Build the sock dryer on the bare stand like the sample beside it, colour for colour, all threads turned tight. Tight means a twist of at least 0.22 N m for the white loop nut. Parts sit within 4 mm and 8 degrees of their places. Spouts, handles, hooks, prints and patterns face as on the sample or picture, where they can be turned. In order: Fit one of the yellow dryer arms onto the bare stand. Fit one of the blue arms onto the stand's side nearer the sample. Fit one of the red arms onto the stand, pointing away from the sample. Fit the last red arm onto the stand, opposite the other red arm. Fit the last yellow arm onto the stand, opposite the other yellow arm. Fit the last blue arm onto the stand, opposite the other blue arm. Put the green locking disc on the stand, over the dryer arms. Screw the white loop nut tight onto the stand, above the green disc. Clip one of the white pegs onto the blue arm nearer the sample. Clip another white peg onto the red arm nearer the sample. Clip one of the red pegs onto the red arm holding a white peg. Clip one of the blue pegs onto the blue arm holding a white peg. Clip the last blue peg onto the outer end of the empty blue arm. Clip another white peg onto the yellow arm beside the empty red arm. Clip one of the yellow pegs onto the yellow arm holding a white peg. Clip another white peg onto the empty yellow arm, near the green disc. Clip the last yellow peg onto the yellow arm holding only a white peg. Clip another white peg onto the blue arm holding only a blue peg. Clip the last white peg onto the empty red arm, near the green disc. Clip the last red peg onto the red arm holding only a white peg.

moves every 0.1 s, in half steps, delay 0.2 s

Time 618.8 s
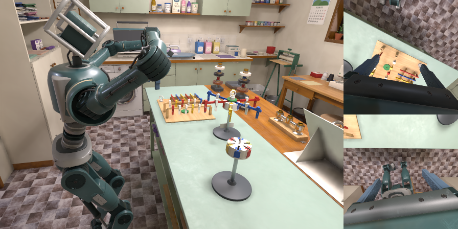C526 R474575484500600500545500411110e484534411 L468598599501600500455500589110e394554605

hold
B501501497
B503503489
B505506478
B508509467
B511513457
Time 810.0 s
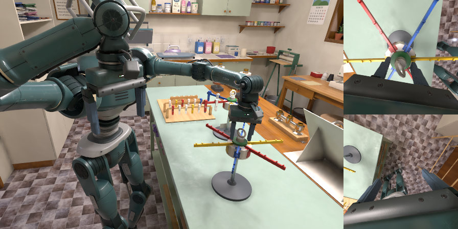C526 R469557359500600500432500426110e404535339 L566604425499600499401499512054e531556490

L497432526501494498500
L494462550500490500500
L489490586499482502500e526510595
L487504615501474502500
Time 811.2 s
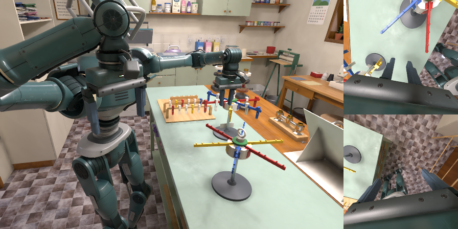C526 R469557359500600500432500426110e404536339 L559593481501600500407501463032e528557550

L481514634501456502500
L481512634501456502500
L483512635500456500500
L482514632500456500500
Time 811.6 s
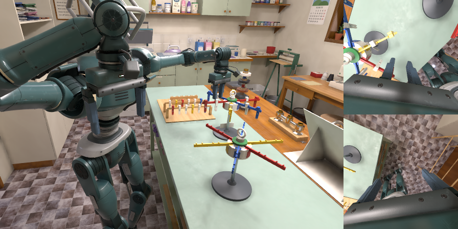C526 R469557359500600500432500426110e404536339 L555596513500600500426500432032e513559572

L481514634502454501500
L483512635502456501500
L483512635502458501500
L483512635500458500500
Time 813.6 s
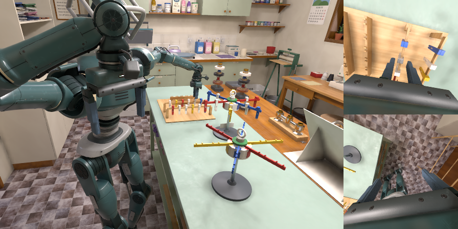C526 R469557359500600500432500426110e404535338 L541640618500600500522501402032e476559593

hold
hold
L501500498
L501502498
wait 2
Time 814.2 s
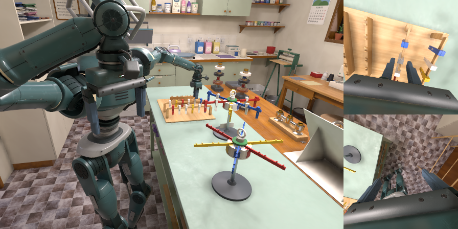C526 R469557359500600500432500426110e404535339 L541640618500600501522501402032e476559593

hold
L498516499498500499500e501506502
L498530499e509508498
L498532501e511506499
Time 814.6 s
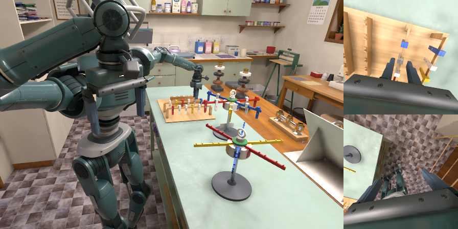C526 R468557359500600500432500426110e404535339 L541641618500600500522500402032e476560593

L498522501e509502498
L498512501e504502499
Le504500501
hold
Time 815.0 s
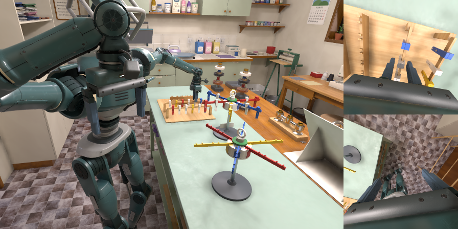C526 R469557359500600500432500426110e404536339 L541646618500600500522500402032e478561592

L501500498500500500468
hold
hold
hold
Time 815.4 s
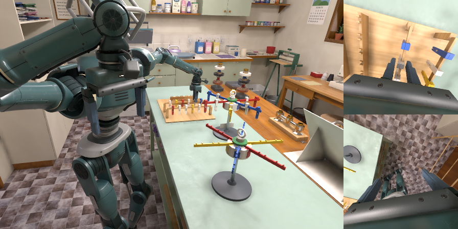C526 R469557359500600500432500426110e404536339 L541646618500600500522500402020e478560592

hold
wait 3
L499478504
L500450506
L499414504
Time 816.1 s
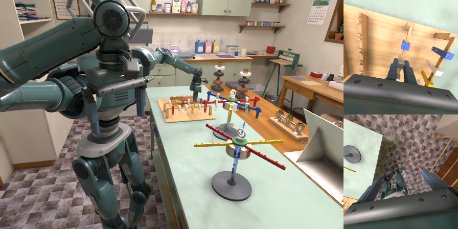C526 R469557359500600500432500426110e404536339 L541645618500600500522500402016e477560593

L500392500e466498509
L503394484500498500500
L507408462500494500500
L514418431499490502500
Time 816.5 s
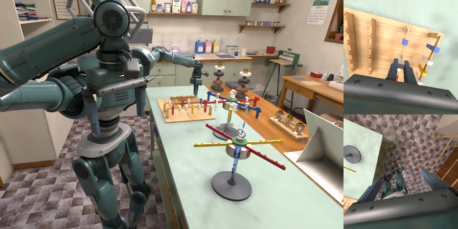C526 R468557359500600500432500426110e404535339 L541627618501600500522500402016e471559594

L519420406499488502500
L522422390499486502500
L521422387498486499500
L523422388498484499500
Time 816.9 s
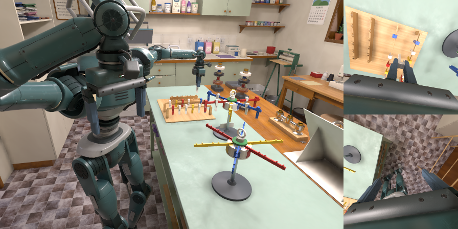C526 R469557359500600500432500426110e404535339 L544609603500600501529501404016e470558594

L523424388498482501500
L523436386499482502500
L524452384499480502500
L524472376500478500500
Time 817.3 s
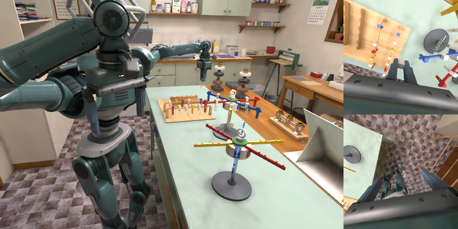C526 R468557359500600500432500426110e404535339 L548593579501600500541500409016e479558592

L526490370498476499500
L527498366498476499500
L527500364499474502500e585502452
Re498500499 L527500364500474500500e587498446
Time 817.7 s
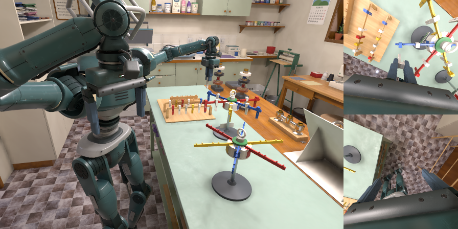C526 R468557359500600500432500426110e404535339 L553588553501600500555500416016e494559586

L527500364500474500500e585496437
L527498366498474499500
L527498364498474499500
L527500364498474499500
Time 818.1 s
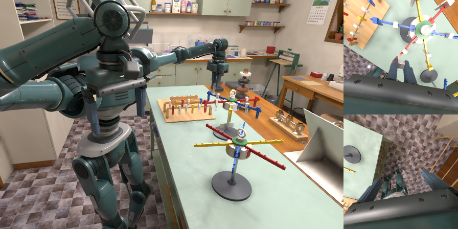C526 R468557359500600500432500426110e404535338 L559588524500600500569500428016e513558572

L525502364500476500500e567480405
L527504366500476500500e558472400
L527506366501478498500e553482391
L527510366498478499500
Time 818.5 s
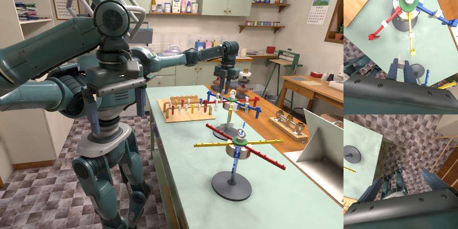C526 R469557359500600500432500426110e404535339 L564588495500600500581500441016e527555552

L527514366498480499500
L528514371498482499500
L525514378501484498500
L520512404501488498500
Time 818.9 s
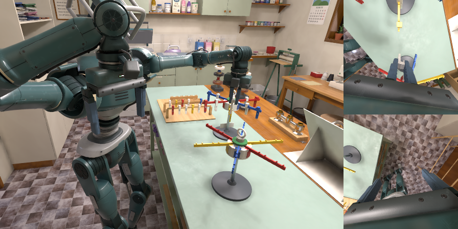C526 R469557359500600500432500426110e404535339 L570590467499600499589500454016e535554526

L513508435499492498500
L509504469
hold
hold
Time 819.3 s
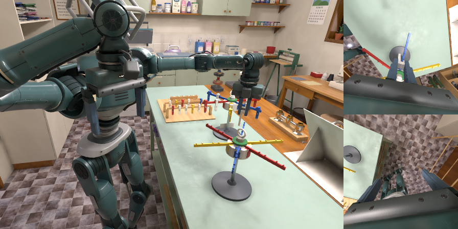C526 R469557359500600500432500426110e404535339 L573593448500600500592500462016e535553511

hold
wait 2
L499498502
hold
hold
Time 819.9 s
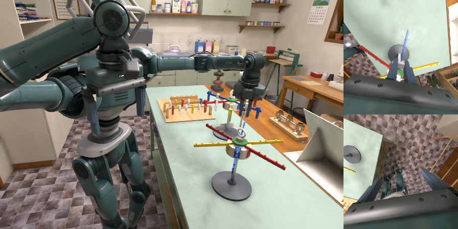C526 R469557359500600500432500426110e404535339 L573593448500600499592499462016e535553511

hold
L501526498
L501550496501500502500
L503562497
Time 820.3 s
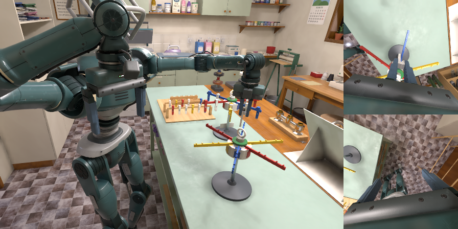C526 R468557359500600500432500426110e404535339 L573596448500600499592499462016e535554511

L506554495
L505546497
L505534497
L504528499
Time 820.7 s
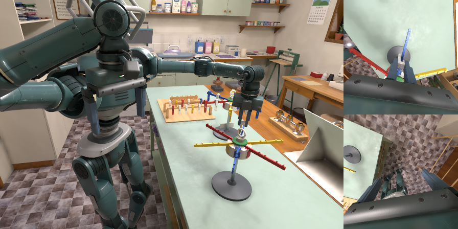C526 R469557359500600500432500426110e404535339 L574606447499600500592501462016e535559510

L502522499
L500518500
L498518499
hold
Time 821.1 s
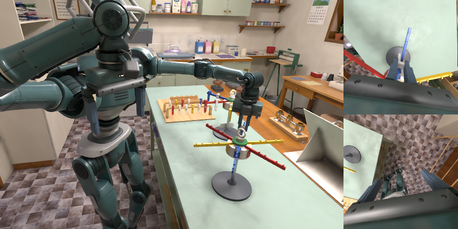C526 R468557359500600500432500426110e404535339 L575610447500600500592500462016e535561510

L500512500
hold
hold
L500512500
L500514500
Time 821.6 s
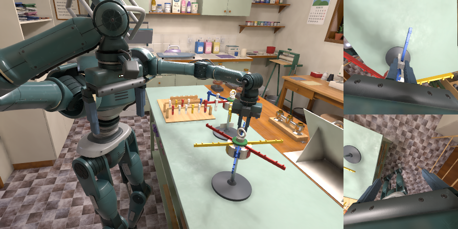C526 R468557359500600500432500426110e404535339 L575611447500600500592500462016e535562510

hold
L500510500
hold
hold
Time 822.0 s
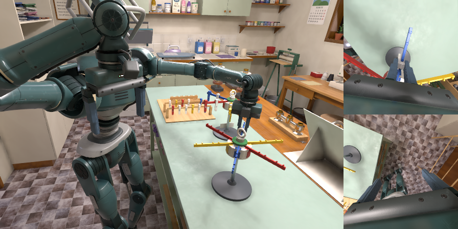C526 R468557359500600500432500426110e404535339 L575612447500600500592500462016e535562510

L500512500
L500514500
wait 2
L500508500
L500502500499502502511
L501500498
L501498498500500500500
hold
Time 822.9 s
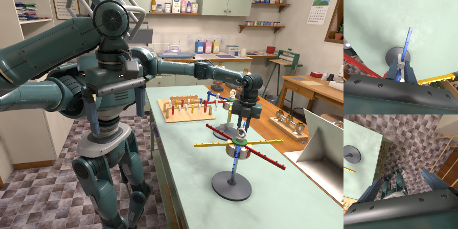C526 R469557359500600500432500426110e404535339 L575612447499600500592501461027e535563510

hold
hold
L501478502
L501458504
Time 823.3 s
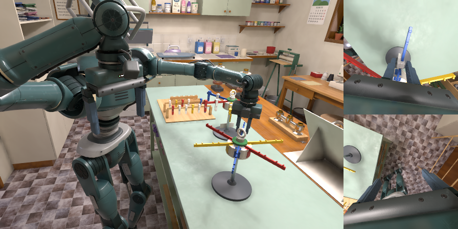C526 R468557359500600500432500426110e404535339 L575612447499600500592501461027e535562510

L496448513
L491454531500504500505
L483470564500508500500
L474488595500512500500
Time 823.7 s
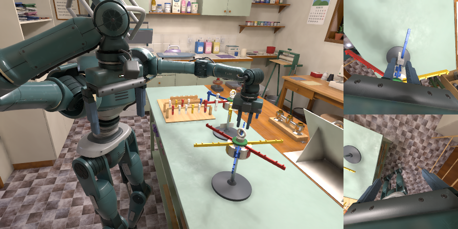C526 R468557359500600500432500426110e404535339 L574602450500600500592500460032e536558513

L468498618500514500500
L465502627499518502500
L464504629499520502500
L464502629502520501500
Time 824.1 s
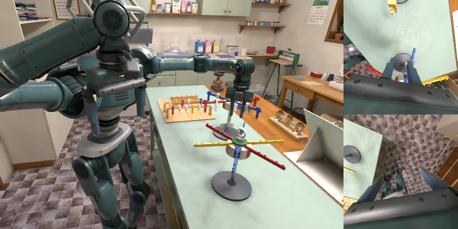C526 R469557359500600500432500426110e404535339 L568601473500600499587499451032e533559538

L464502629502522501500
L464502629501524502500
L465502627499524502500
L464502631499524502500
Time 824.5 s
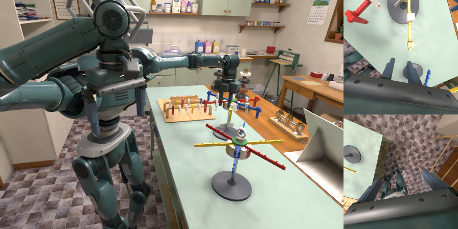C526 R469557359500600500432500426110e404535339 L561601497501600500580499440032e522560562

L462502629502524501500
L464502629502524501500
L464502629502524501500
L466502630500524500500
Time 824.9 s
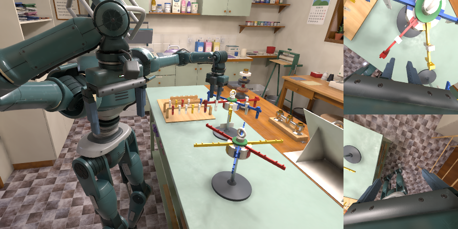C526 R469557359500600500432500426110e404535339 L554601524501600500568500427032e503560581

L465502627500526500500
L465502627499524502500
L465504625499524502500e415498527
L467512620502522501500e423504519
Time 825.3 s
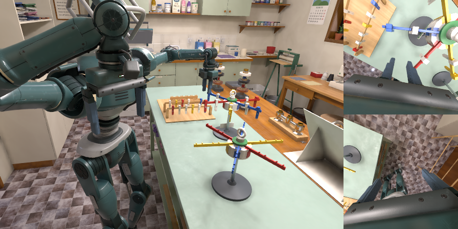C526 R469557359500600500432500426110e404535339 L546602551500600500554500416032e482558591

L470534610502520501500
L472558602500518500500
L473574598500516500500
L473582598500516500500
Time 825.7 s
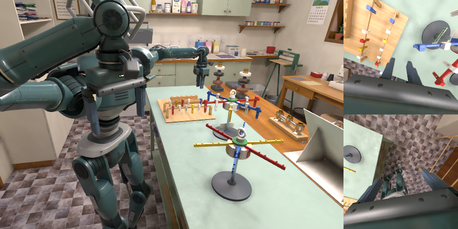C526 R468557359500600500432500426110e404535339 L540607576500600500541500409032e467558594

L473584598501516498500e472506502
L474584597501514498500
L475582593502512499500
L476576589502512501500
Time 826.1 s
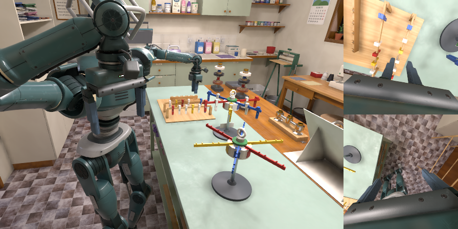C526 R469557359500600500432500426110e404535338 L534624597500600500530500405032e460558595

L482558570
L488538547500506500500
L494518521
L498506506
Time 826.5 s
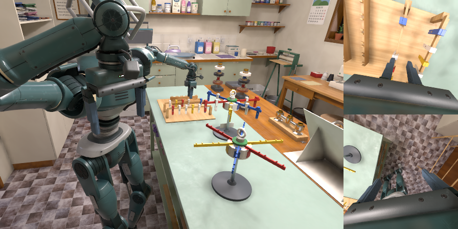C526 R469557359500600500432500426110e404535338 L530638613499600500523500403032e462559595

L500500500
hold
L500502500
L500516500501500498500e499506502
L502530501e504508501
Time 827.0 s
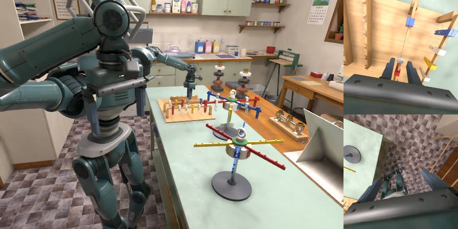C526 R469557359500600500432500426110e404535338 L529640615500600500522500402032e462559595

L502532501501500498500e510506501
L502524501e508504500
L500512500e504502501
Le502500501
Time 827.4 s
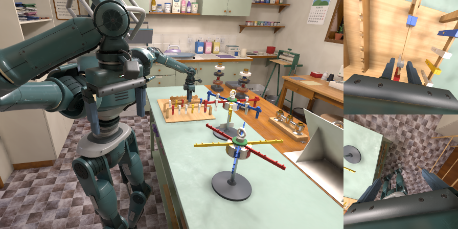C526 R469557359500600500432500426110e404536339 L529646615501600500522500402032e464560595

hold
L500500500500500500468
hold
hold
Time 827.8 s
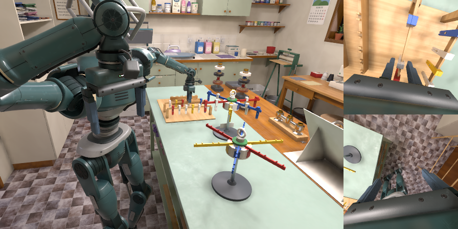C526 R469557359500600500432500426110e404536339 L529646615501600500522500402022e464560595

hold
hold
hold
L499478502
L499452504
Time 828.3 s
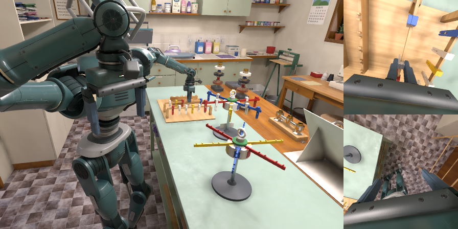C526 R469557359500600500432500426110e404536339 L529646615501600500522500402016e464560595

L496418505e468494501
L498394499500502500500
L500396485500508500500
L504412464499518502500
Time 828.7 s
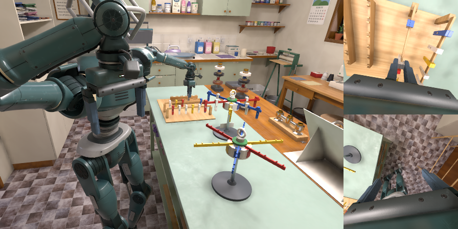C526 R468557359500600500432500426110e404535339 L529631616501600501522500402016e459559595

L510428430499536502500
L517432401500554500500e498496499
L517436386500566500500e508504500
L515436384499572502500
